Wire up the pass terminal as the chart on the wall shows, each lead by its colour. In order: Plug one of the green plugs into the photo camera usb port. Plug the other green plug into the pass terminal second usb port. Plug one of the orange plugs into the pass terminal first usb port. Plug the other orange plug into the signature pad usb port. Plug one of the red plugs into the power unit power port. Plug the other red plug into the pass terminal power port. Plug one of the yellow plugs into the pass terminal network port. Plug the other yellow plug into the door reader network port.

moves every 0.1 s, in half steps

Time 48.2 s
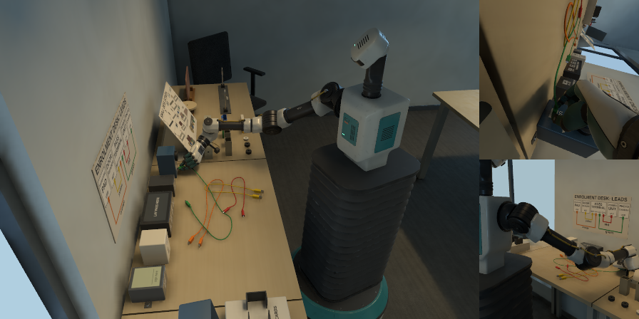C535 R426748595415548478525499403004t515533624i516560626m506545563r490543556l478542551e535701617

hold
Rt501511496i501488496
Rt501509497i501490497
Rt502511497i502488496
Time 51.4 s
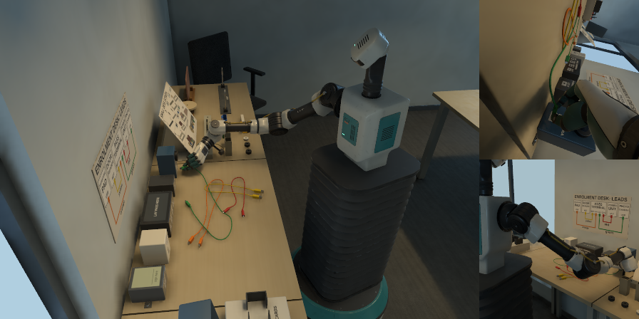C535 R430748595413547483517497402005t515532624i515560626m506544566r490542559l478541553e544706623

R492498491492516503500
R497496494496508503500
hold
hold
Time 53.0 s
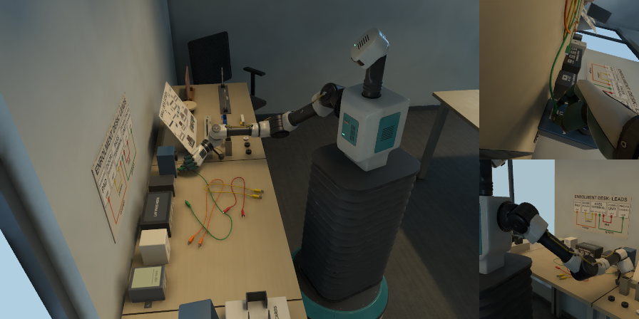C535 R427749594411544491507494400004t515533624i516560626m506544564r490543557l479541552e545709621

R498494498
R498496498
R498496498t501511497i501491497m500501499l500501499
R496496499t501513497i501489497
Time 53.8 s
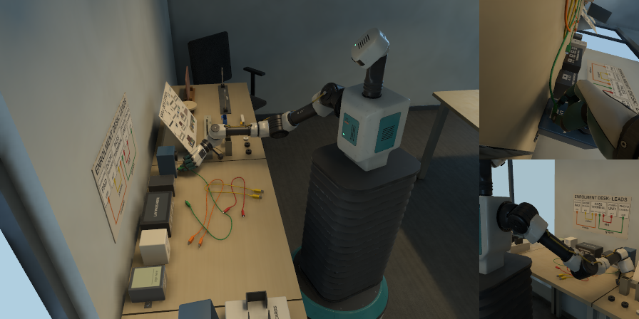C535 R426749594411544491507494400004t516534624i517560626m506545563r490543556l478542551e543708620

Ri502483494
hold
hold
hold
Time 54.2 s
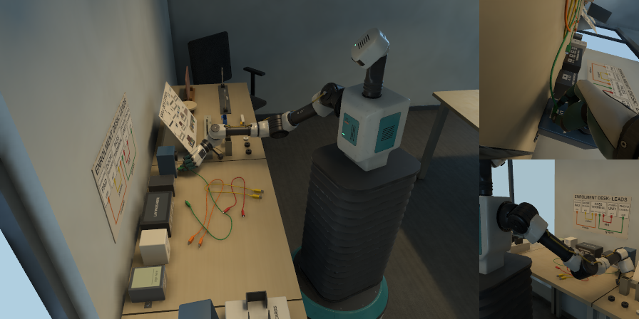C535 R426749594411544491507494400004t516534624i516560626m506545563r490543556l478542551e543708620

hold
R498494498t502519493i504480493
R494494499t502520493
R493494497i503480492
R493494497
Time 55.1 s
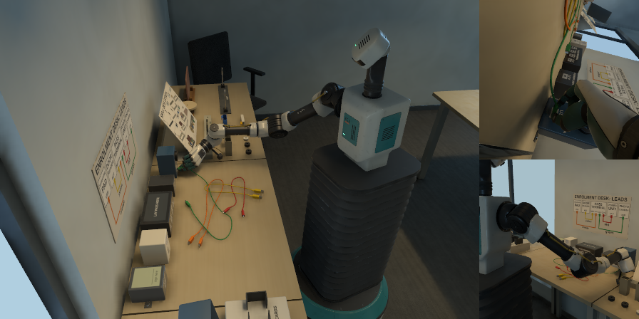C535 R425749594411545490508494400003t516534624i516560626m506545563r490543556l478542551e542707619

hold
R498494500t501510497i502490497
R502494500t500501500i500499500
R504496499t500498500i500502500
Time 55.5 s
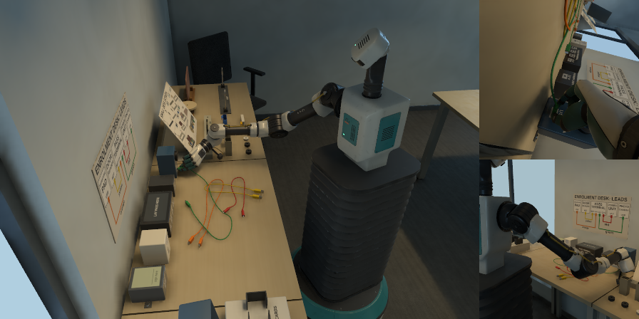C535 R426749594411544491508494400005t516533624i516561626m506545563r490543556l478542551e543708619

R504496499500500500500t500496500i499504500
R510494498502498489500t500494500i499505499m500500502r500499502l500499501
R516492497507498479500i499505499m500497504r500499504l500500503
R520490499509498472500t499497500i500502500m500500505l500498505
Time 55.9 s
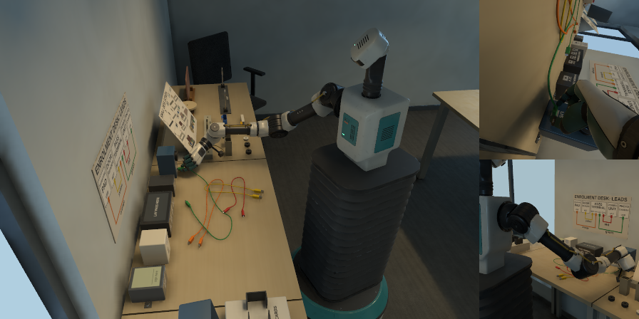C535 R427749594416553491508496400012t516528624i515567625m506543565r490542559l478541553e543708620

R520492499509498470500m500498506r500499507l500499503
R518492499509498470500m500502505r500499505l501497504
R518494501509500472500m500500506r500499505
R512494500505500483500l501499503
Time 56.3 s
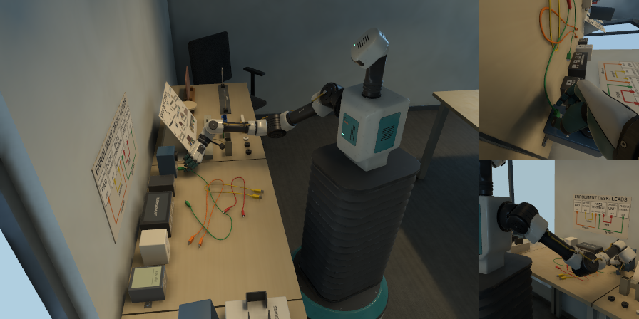C535 R431749594429570494509500400013t515527624i515567626m507544572r490540565l479538558e541706618

hold
Rm500500502
Rl500501501
hold
Rl500500501
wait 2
R502496500
R502498500t500504500i500494500
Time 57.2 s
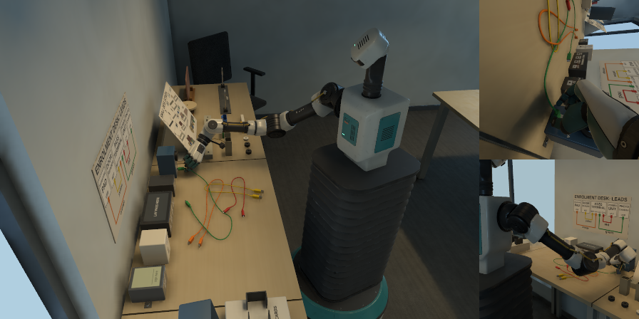C535 R431749594429571494509500400013t515527624i515567626m507543575r490540566l479539560e540706617

hold
Ri501494500
Rt500503500i501494499
Rt500503500i501494500
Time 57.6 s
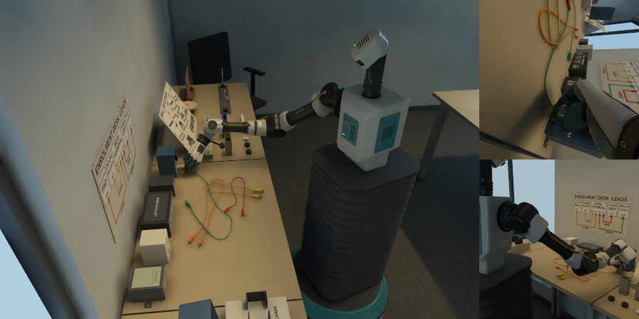C535 R431749594429571494509500400004t515532624i516559625m507544575r490540566l479539560e540706617

Rt499503500i500495500
Rt499504500i500496500
Rt500504500i501494499
Rt500504500
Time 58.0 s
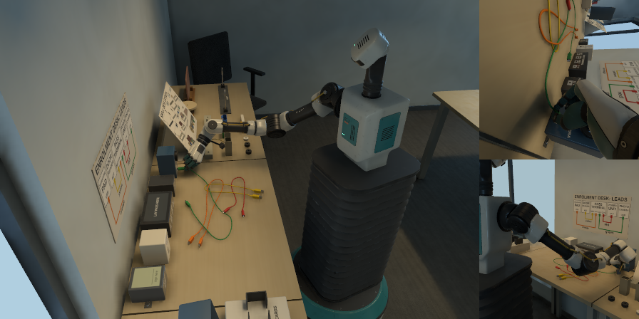C535 R431749594429571494509500400000t515535624i516554626m507544575r490540566l479539560e540706617

Rt500501500i500499500
Rt501507498i501492498m500500498r500500499l500500499
Rt501514496i502486495m500500497r500500497l500500497
Rt502517494i503483493l501500497
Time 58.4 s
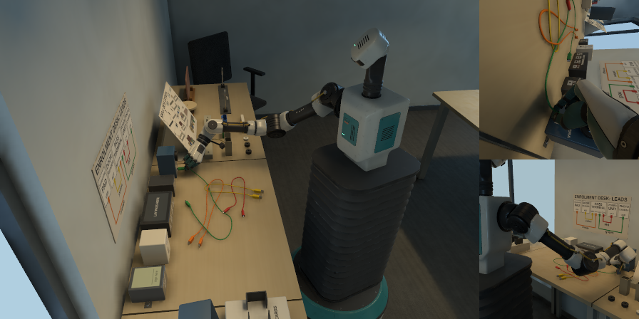C535 R431749594429571494509500400000t515536624i516552626m507544572r490540564l479539558e540706617

R500496498t502517494i503483493m500500497r500500497
R498494498m500500497r500500497l501501497
R496494499m500500497
R492496499m500500497r500500497
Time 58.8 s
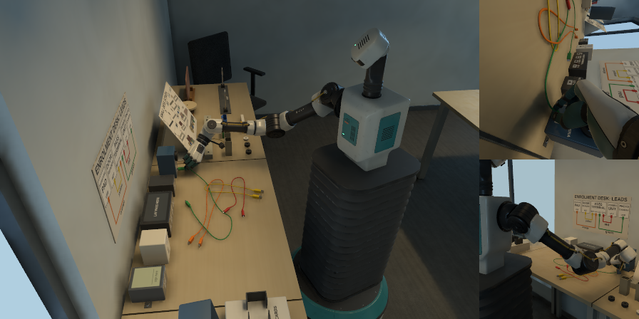C535 R431749594430571494509500400000t517536624i519552626m507544569r491540561l479540555e540706617

R488496500m500500497r500500497l500500498
R486494498
R486492498m500500497r499501497l500500498
R483492497
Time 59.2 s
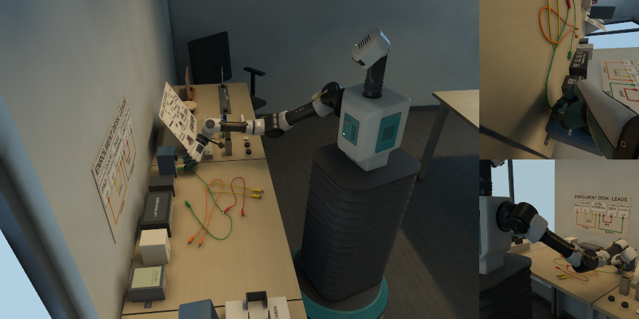C535 R430749595430571494509500400000t517536624i519552626m507544566r490541558l479540553e538704615

R481492497
Rm500501498r500501499l500501499
R483494495
R485494494
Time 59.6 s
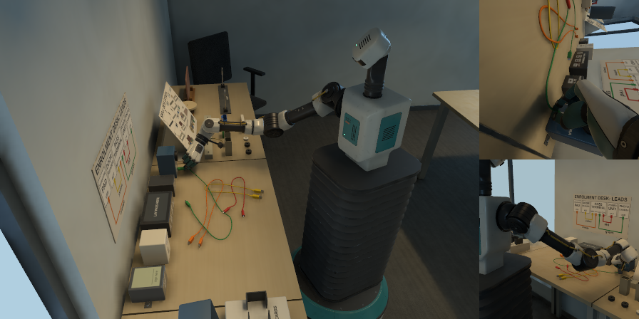C535 R430749595431572494509500400000t517536624i519552626m507545563r490541557l478541552e536703614

R493492493r500501499l500501499
R501492492
R503494491
R505496493
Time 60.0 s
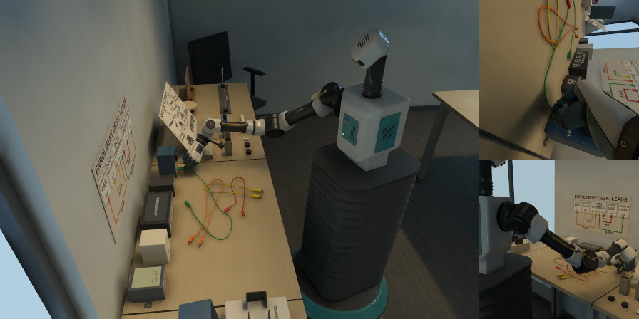C535 R430749594430571494509500400000t517536624i519552626m507545563r490542556l478542551e538705616

R501496496
R495494497
hold
hold
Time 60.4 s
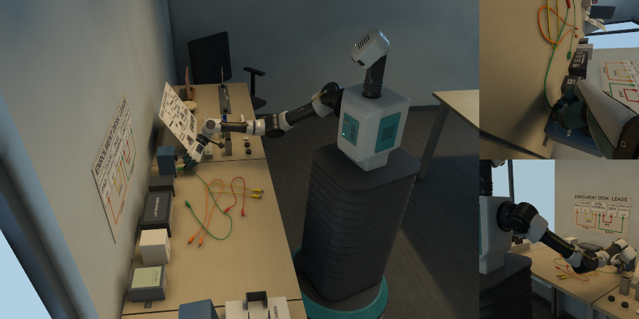C535 R430749594430571494509500400000t517536624i519552626m507545563r490542556l478542551e538705616

R497496496
hold
hold
R497494494
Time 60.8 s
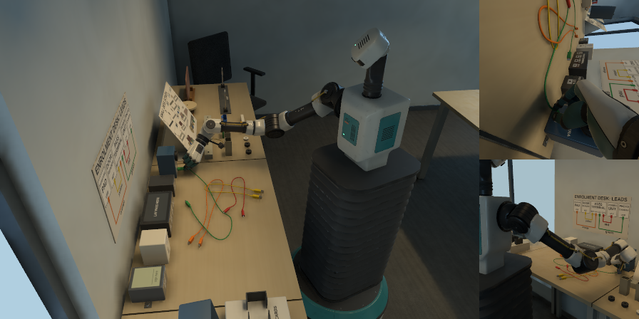C535 R430749594430571494509500400000t517536624i519552626m507545563r490542556l478542551e538705615

R497494492
R495494493
R491494493
R487494496
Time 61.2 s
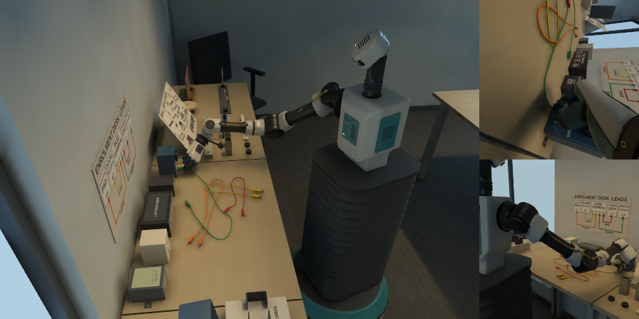C535 R429749594430571494509500400000t517537624i519552626m507545563r490542556l478542551e538705615

R487494496
R487494496
R487496496
hold
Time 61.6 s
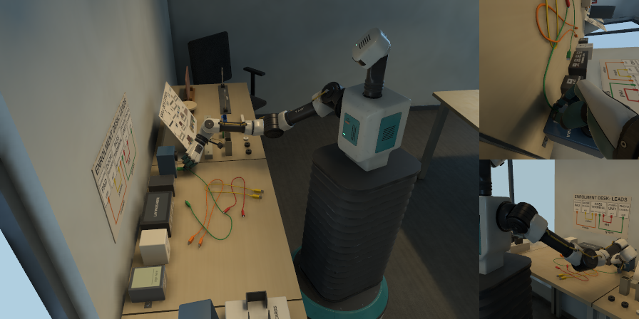C535 R429749594430571494509500400000t518537624i519553626m507545563r490542556l478542551e536704614

R488496498
hold
hold
R488494498
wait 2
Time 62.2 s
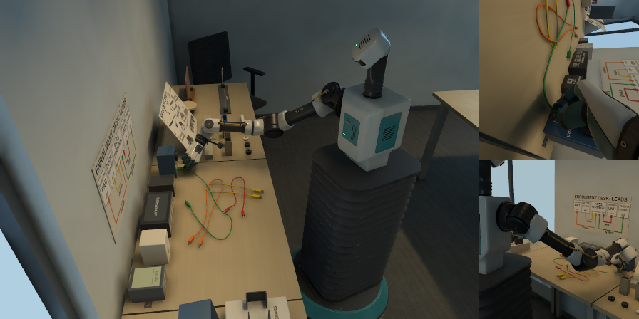C535 R429749594430571494509500400000t518537624i519553626m507545563r490542556l478542551e536704614

R494494499
R502494500
R506496499
R508496499
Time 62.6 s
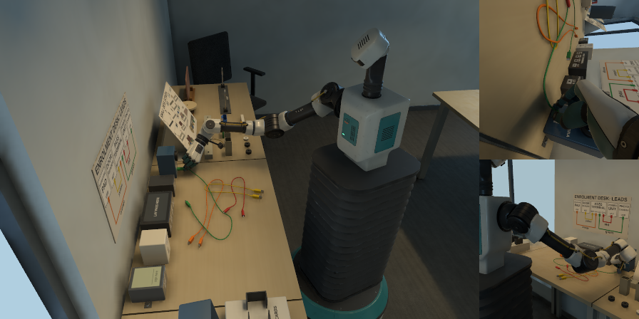C535 R430749594430571494509500400000t517537624i519553626m507545563r490542556l478542551e538705615

R506496497
R502496498
R500496498
hold
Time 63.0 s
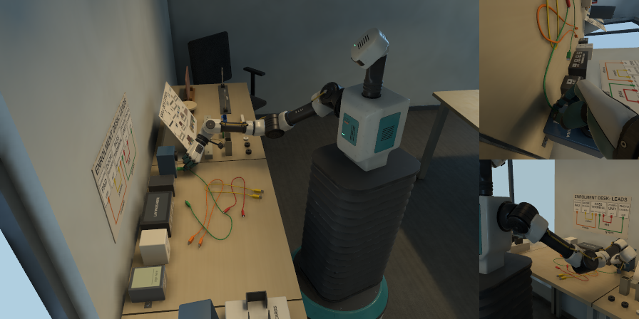C535 R430749594429571494509500400000t516537624i519553626m507545563r490542556l478542551e538705615

hold
R502496500r500501500
R504494499t500510497i500489495m500500502r500500502l500499501
Rt499499499i498502498m500499507r500499506l501498505
R504494499t499491500i497512499m500500508
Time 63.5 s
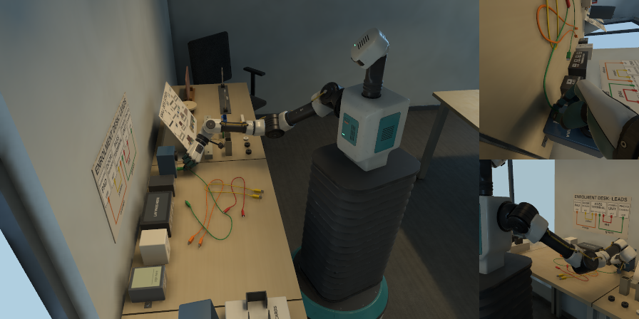C535 R430749594429571494509500400000t516537624i518554626m507544565r490542558l478541552e538705616

R504488499t499490500i497514499r500498508l501498507
R506480499t499490500i497513500m500500502
R510472498t500496500i499505500m499500502r500499503
R512468500r500500501
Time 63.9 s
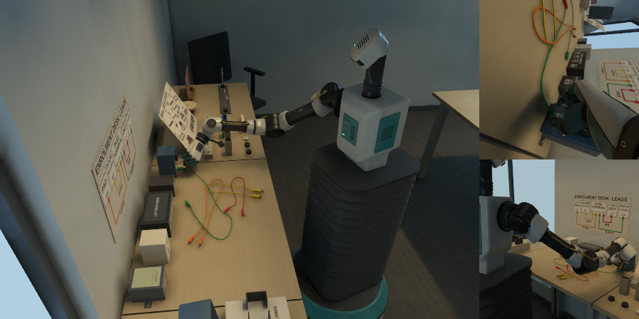C535 R430746594429571494509500400014t515527624i515567625m507544571r490540566l479539559e539705617

R520460499m500500502
R528452497
R532450497
R532458497m500499501
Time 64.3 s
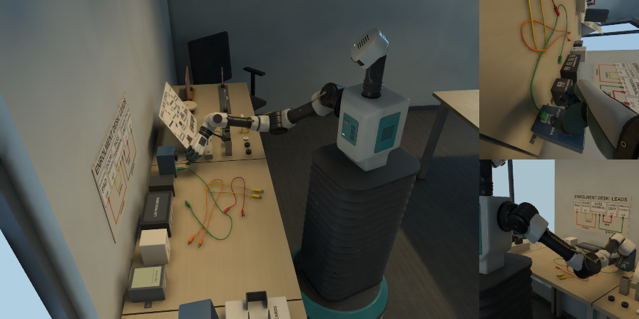C535 R435737594429571494509500400014t515527624i515567625m507544573r490540566l479539559e544705624

R522474496
hold
hold
hold
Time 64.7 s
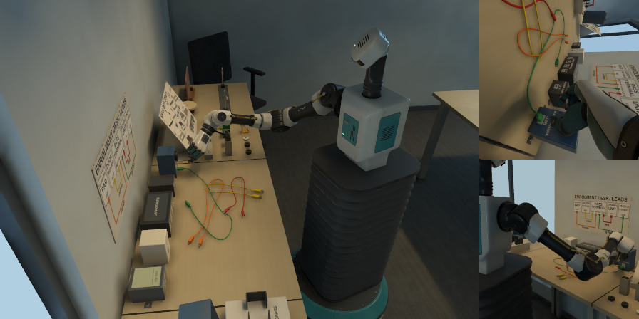C535 R438734593429571494509500400013t515527624i515567625m507543574r490540566l479539559e546705627

hold
hold
R513488506498508498500t500503501i500497501
R524484512496518499500
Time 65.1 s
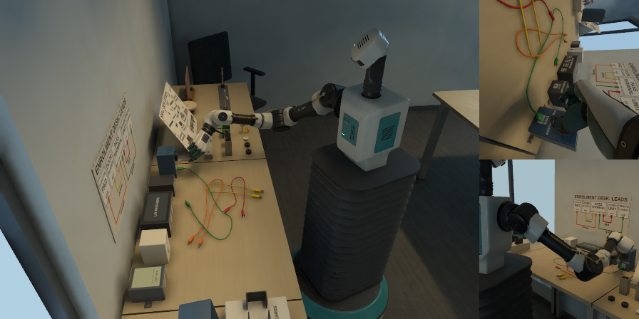C535 R439733594430571496505499400012t515528624i515566626m507543574r490540566l479539559e547705629

R523486516494526499500t500504500i500496500
R515494516489530498500
R505498517488532498500t500508498i501492498m500500499r500500499l500501499
R503502518490532500500t500503499i500497499m500501500r499500500l500501500
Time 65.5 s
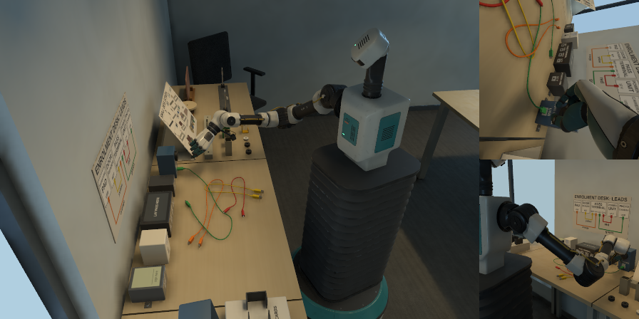C535 R441733598431572506483492402003t515534624i516560625m507543574r490540565l479539559e554705635

R501504518490534500500t500508498i501492498m500500498r500500498l500501499
R501504516490534500500t501511496i502489496m500500497r500500497l500500497
R498504514490532502500t501513496i502487496
R498508514490532502500t500493502i499507502m500500502r500500502l500499502
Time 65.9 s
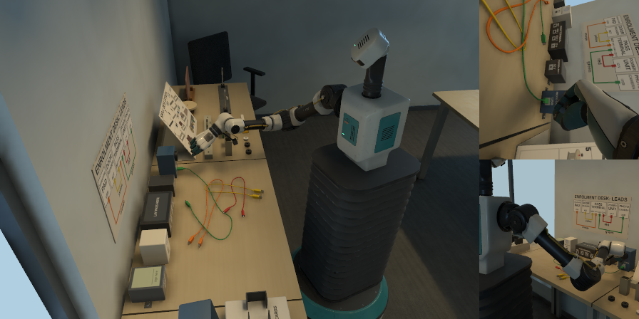C535 R441735603434573517460484410000t516541621i517552622m507543571r490540563l479539556e558708635

R496512515490530504500t500495502i499506502m500500502r500500502l500500502
R496514515492528503500t499492503i498508503
R499508508496518503500i499504501m500500501r500500501l500500501
hold
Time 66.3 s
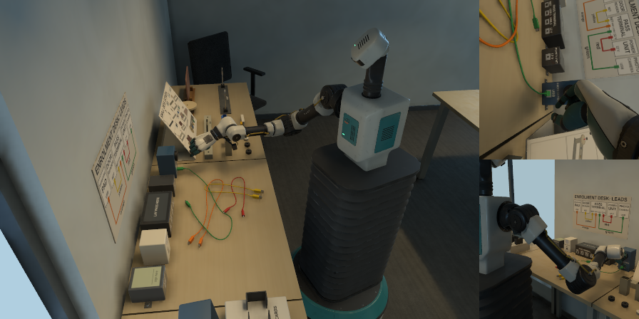C535 R440737605436573524446479418004t515533625i516560625m507543573r490540565l478539559e560713631

hold
R502496500500500500500
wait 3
B502506500
B506516500
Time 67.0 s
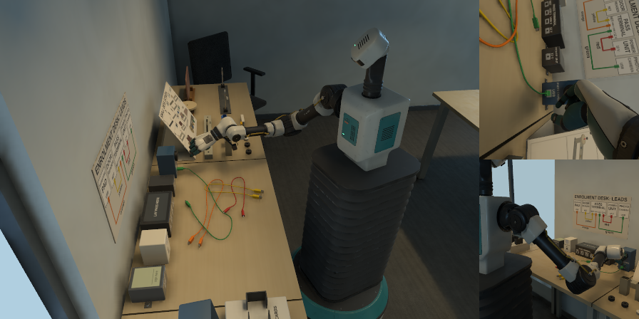C535 R440738605436573524446479418005t515532625i515561625m507543574r490540566l478539559e560713630

B510527501
B514538501
R503496491 B518547501
B521554501
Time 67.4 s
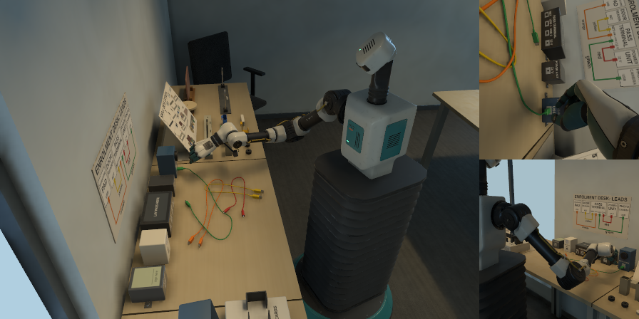C535 R441737588436573524446479418005t515532625i515561625m507543574r490540566l478539559e561713614

B522558501
B523562501
B523562502
B522560502
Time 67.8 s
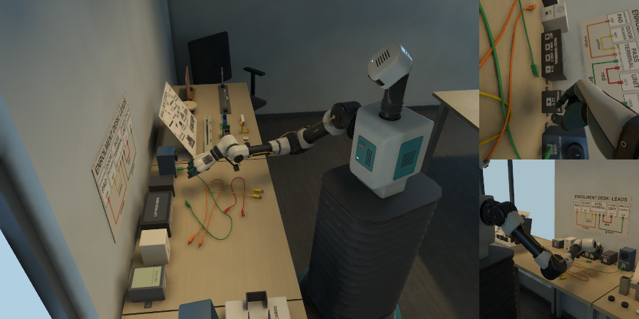C535 R443737560436573524447479418005t515532625i515561625m507543574r490540566l478539559e563713587

B521556501
B518549501
B515541501
B512532501
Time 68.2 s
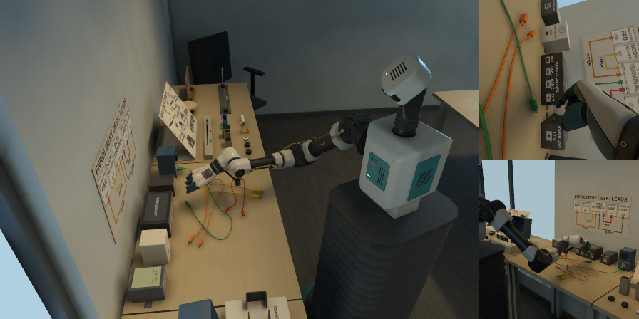C535 R444737536436573524447480418005t515532625i515561625m507543574r490540566l478539559e564713564

B508521501
hold
hold
hold
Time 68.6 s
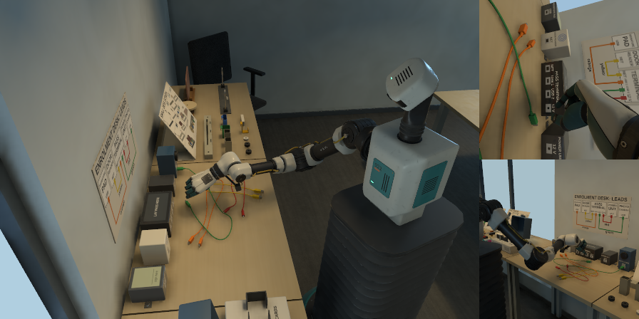C535 R444737530436573523447480418005t515532625i515561625m507543574r490540566l478539559e565713558

hold
hold
hold
hold
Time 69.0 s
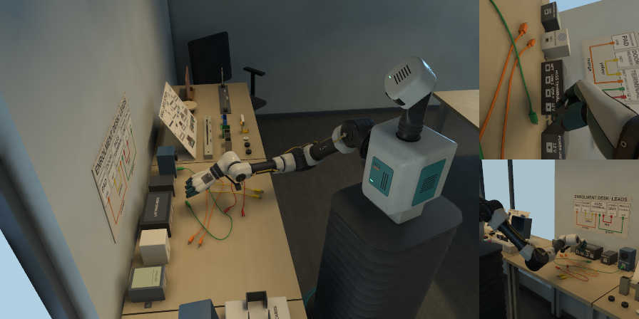C535 R444737530436573523447479418005t515532625i515561625m507543574r490540566l478539559e564713558

hold
hold
hold
hold
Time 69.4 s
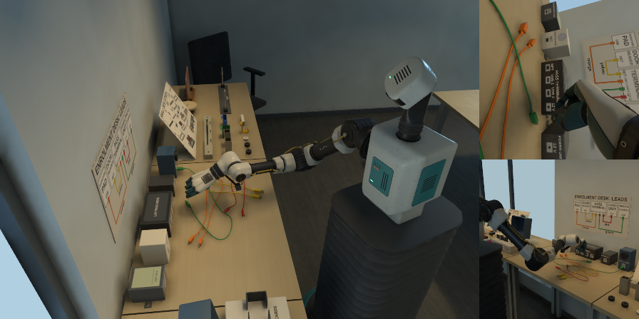C535 R444737531436573523447479418005t515532625i515561625m507543574r490540566l478539559e564713558

R502498502496510503500
R501502508494522503500
R500508512492528503500
R498508512492528503500
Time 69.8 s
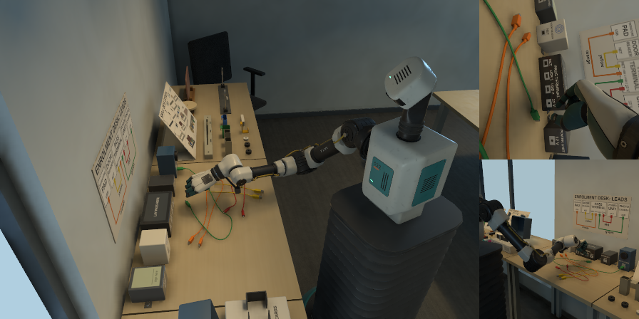C535 R444739532438573528437476426005t515532625i515561625m507543574r490540566l478539559e566716555

R498514512493528505500
R500518510493528505500
R501520508495522505500
R501518504497516505500
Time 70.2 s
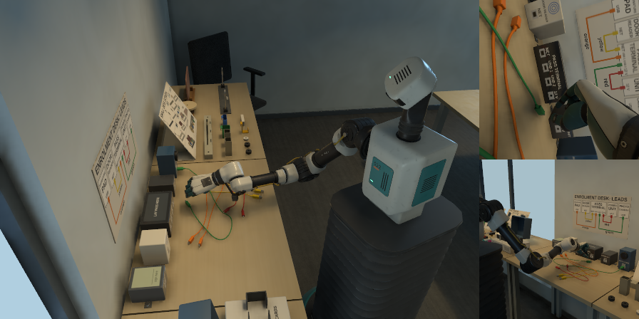C535 R444743535442573536425470441005t515532625i515561625m507543574r490540566l478539559e567720549

hold
R502502500
hold
hold
hold
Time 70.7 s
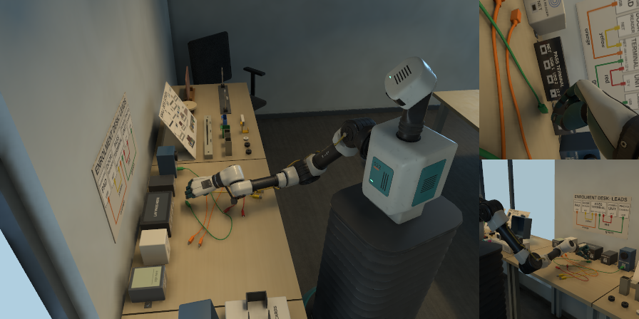C535 R444745536443573537424469444005t515532625i515561625m507543574r490540566l478539559e567721547

R502508500
R502520500500498500500
R502524500
R502518500
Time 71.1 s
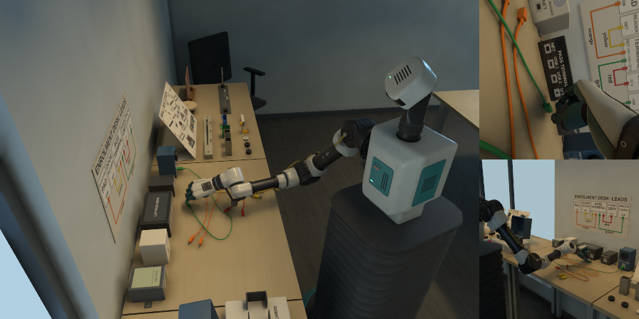C535 R444749536442573537424469443005t515532625i515561625m507543574r490540566l478539559e568722546

R502514500
R502508498498498502500
R499504496497500507500
R495502495493500509500
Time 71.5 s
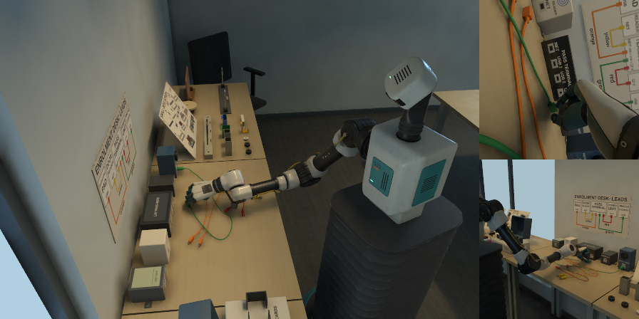C535 R443751535441572536425466443005t515532625i515562625m507543574r490540566l478539559e568723545

R493502493493500507500i500499500
R493500493495500507500
R493502491498500502500
R493502491503500495500
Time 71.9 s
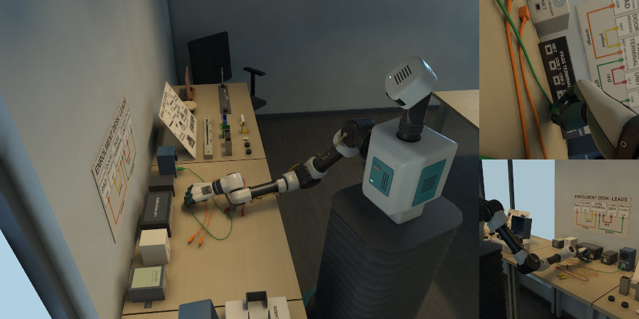C535 R441752534437570533427461444005t515532625i515562625m507543574r490540566l478539559e567723543

R493500493510500486500i500498500
R493500493517500479500t500499500i500499500
R493500491520500475500
R493500491522500472500
